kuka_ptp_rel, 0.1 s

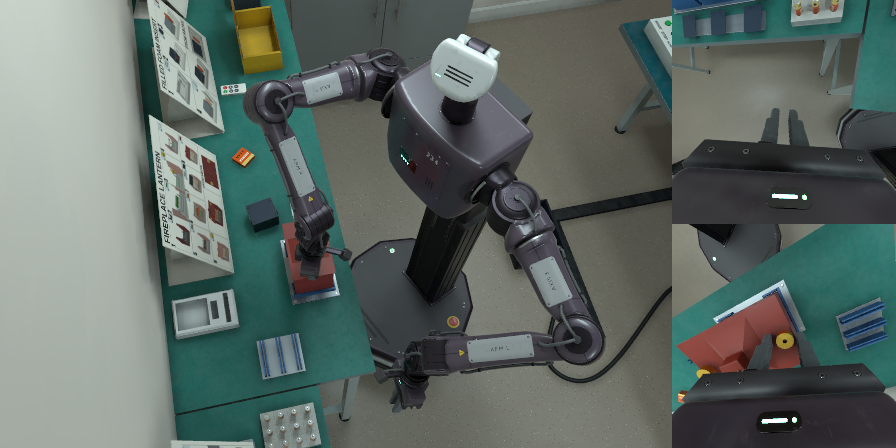R joints 106 11 -132 106 -48 5 -133, 405 -51 159, 0 0 -100, 71 70 0, 34. L joints 84 76 -113 115 -49 -32 -88, 450 360 156, 37 13 -92, -42 -86 -29, 13. Torso joints 911. Base. Camera 780 498 1748, -28 -35 -89, -80 60 2

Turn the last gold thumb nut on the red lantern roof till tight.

R: PTP_REL {A1 1.07, A2 -1.11, A3 -1.31, A4 0.14, A5 1.60, A6 0.69, A7 -8.78}
R: GRIP(0.3)
